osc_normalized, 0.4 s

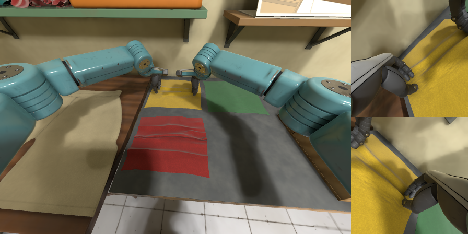R 761 -52 13, 1 0 -100, 100 -4 1, 11, tips 16 36 122, 21 60 124, 4 64 124. L 769 135 14, 2 0 -100, -100 4 -2, 20, tips 16 -31 123, 21 -65 125, 4 -66 125. Base. Head 4 46. Camera 259 6 352, 69 5 -72, 7 -100 0

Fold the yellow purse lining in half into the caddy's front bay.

[0.000, 0.000, 0.000, 0.000, 0.000, 0.000, 0.43, -0.004, -0.020, 0.004, 0.000, 0.007, 0.001, 0.000, 0.000, 0.000, -0.001, 0.000, 0.002, 0.000, 0.000, 0.000, 0.44, -0.007, 0.015, 0.005, 0.000, 0.000, 0.000, 0.000, 0.000, 0.000, 0.000, 0.000, 0.000, 0.000, 0.000]
